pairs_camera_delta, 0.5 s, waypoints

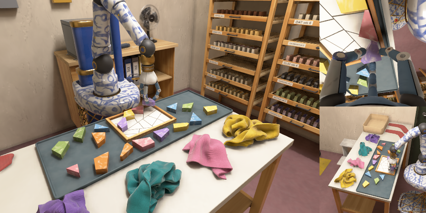R -56 -38 1030, 0 89 46, 21 -45 87, 36, tips 0 -27 146, 22 13 146, -23 13 146. Base. Camera 531, -1 -88 -48

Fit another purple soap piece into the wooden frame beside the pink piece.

position x=+6 y=-1 z=+6 rotation rx=+0.6 ry=-1.3 rz=-1.3 grip=-15 thumb thumb_x=+0 thumb_y=+6 thumb_z=-2 index index_x=-6 index_y=-4 index_z=-2 middle middle_x=+5 middle_y=-4 middle_z=-2 | base forward=+0 left=+0 turn_left=+0.0
